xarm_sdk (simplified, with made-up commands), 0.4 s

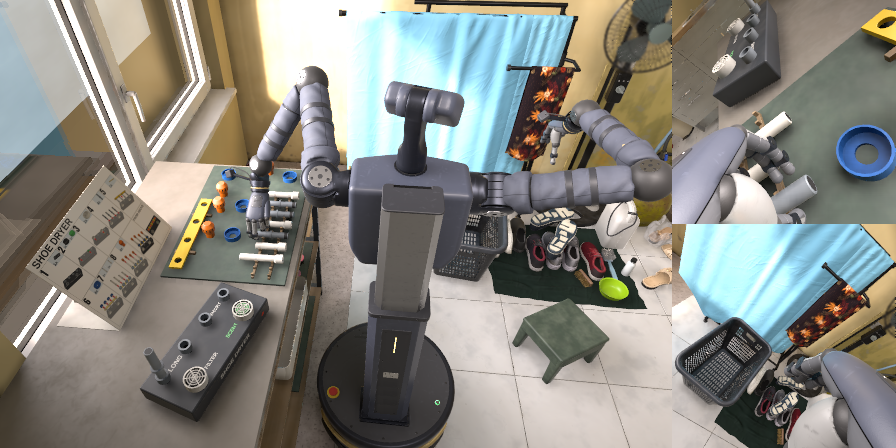R 411 -460 263, 0 0 -100, 100 0 0, 96, tips 15 -12 123, 21 106 124, 4 106 125, -13 107 122, -28 104 102. L 177 470 44, 0 0 -100, 100 0 0, 34, tips 15 -23 124, 23 -72 126, 6 -71 125, -10 -40 66, -21 -39 60. Base. Camera -861 75 1113, 71 9 -70, 11 -99 -1
right.set_servo_cartesian([411.0, -459.7, 263.0, 180.0, 0.0, 90.0])
right.set_gripper_position(850)
right.move_thumb(14.9, -12.0, 123.1)
right.move_index(21.1, 105.6, 124.2)
right.move_middle(3.9, 106.3, 125.3)
right.move_ring(-12.6, 106.7, 121.6)
right.move_little(-28.2, 104.3, 102.2)
left.set_servo_cartesian([176.7, 470.2, 44.4, 179.9, -0.1, 90.1])
left.set_gripper_position(300)
left.move_thumb(14.8, -22.5, 124.1)
left.move_index(23.4, -71.5, 125.7)
left.move_middle(5.8, -71.2, 125.3)
left.move_ring(-9.5, -40.1, 65.8)
left.move_little(-21.3, -39.1, 59.7)
base.move(0.0, 0.0, 0.0)

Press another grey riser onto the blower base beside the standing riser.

right.set_servo_cartesian([410.9, -459.8, 263.0, 180.0, 0.0, 90.0])
left.set_servo_cartesian([177.2, 470.1, 34.2, 179.8, -0.1, 90.2])
left.set_gripper_position(170)
left.move_thumb(15.8, -29.0, 123.1)
left.move_index(23.5, -66.7, 124.7)
left.move_middle(5.8, -67.6, 124.3)
left.move_ring(-9.5, -40.1, 65.9)
left.move_little(-20.7, -39.5, 59.3)
base.move(0.2, 0.0, 0.0)
